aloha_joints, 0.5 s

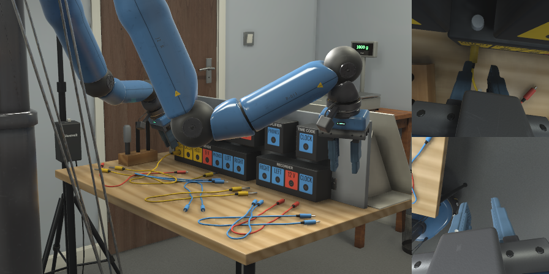R joints 39 16 103 15 -112 -61, 463 -458 212, 23 12 -97, 48 -88 0, 34. L joints 33 28 58 15 -65 -36, 611 496 82, 43 0 -90, 0 -100 0, 27. Torso joints 741. Base. Camera -463 -1266 500, 56 81 -19, 82 -57 0
[0.572, 0.490, 1.010, 0.259, -1.135, -0.634, 0.28, 0.681, 0.271, 1.806, 0.258, -1.962, -1.065, 0.36, 0.741, 0.000, 0.000, 0.000]

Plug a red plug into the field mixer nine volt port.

[0.552, 0.348, 1.214, 0.353, -1.294, -0.931, 0.28, 0.681, 0.271, 1.807, 0.258, -1.962, -1.065, 0.36, 0.741, 0.000, 0.000, 0.000]
